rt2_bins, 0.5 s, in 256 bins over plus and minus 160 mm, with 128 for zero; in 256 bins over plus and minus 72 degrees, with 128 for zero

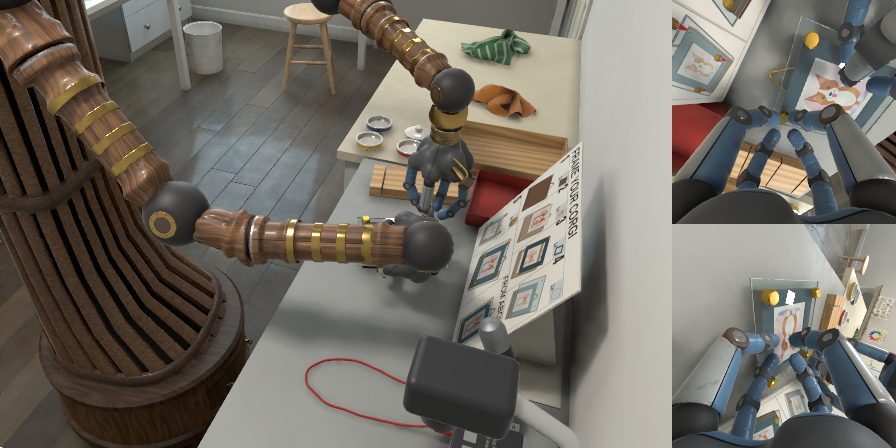R 750 -138 50, -15 73 -67, 59 61 54, 28, tips 0 -23 178, 24 0 179, 0 24 179, -24 0 179. L 801 -17 64, 0 0 -100, -31 -95 0, 22, tips 0 21 177, 19 0 177, 0 -20 177, -21 0 177. Base. Camera 772 -1023 822, -14 76 -63, 98 20 2

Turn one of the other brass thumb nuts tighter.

0 128 128 128 128 128 128 208 128 128 128 128 128 128 128 128 128 128 128 128 128 128 111 128 128 119 232 128 125 128 128 128 129 128 131 129 132 128 129 128 128 128
